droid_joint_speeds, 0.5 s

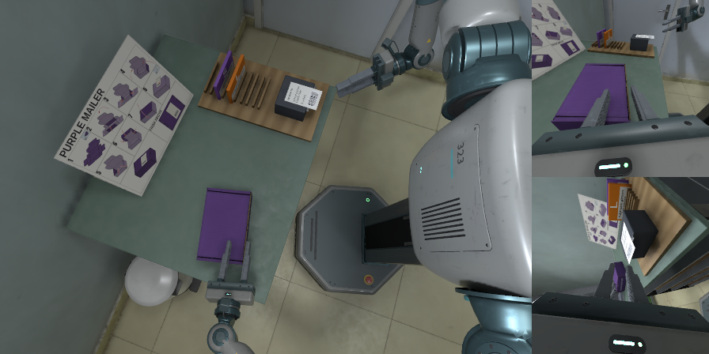R joints -16 84 -85 113 -110 -75 69, 220 -424 140, 88 40 -24, -30 8 -95, 26. L joints 33 43 -62 86 -53 50 94, 514 97 90, -4 -92 -38, -99 -2 15, 48. Torso joints 887. Base. Camera 423 118 1055, 2 -24 -97, -100 -7 -1

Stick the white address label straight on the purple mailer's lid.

[0.16, -0.41, 0.14, -0.50, -0.14, -0.12, -0.05, 0.80, 0.00, 0.00, 0.00, 0.00, 0.00, 0.00, 0.00, 0.62, 0.000, 0.000, 0.000, 0.000]
